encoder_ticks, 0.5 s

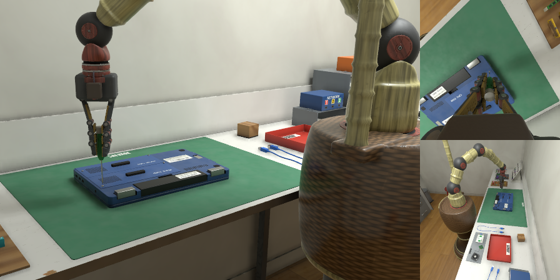R joints -50 33 28 71 0 49 -96, 469 519 136, 0 0 -100, 57 82 0, 13. Torso joints 266. Base. Camera -498 965 448, 74 -61 -27, -63 -78 2
1482,2418,2361,2858,2049,2601,961,13,266,0,0,2048

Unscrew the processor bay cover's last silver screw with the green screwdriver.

1482,2416,2363,2861,2049,2600,1727,0,266,0,0,2048
